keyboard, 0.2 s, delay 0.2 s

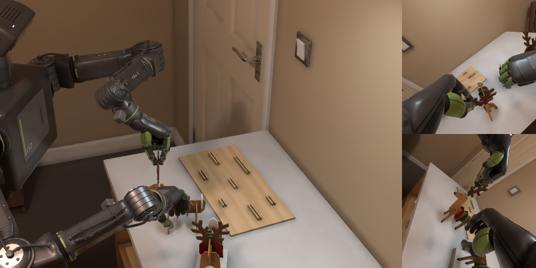R -69 1010 1188, 28 94 19, 18 -25 95, 22, tips 15 28 124, 21 65 125, 4 65 125, -12 66 122, -28 68 109. L -109 926 1328, 7 98 -17, -99 5 -15, 0, tips 15 -39 124, 16 -53 125, 7 -45 65, -10 -41 59, -22 -41 53. Base. Camera 1947, 0 53 84, 100 -1 0

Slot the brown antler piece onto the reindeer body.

R> x1 L> f1
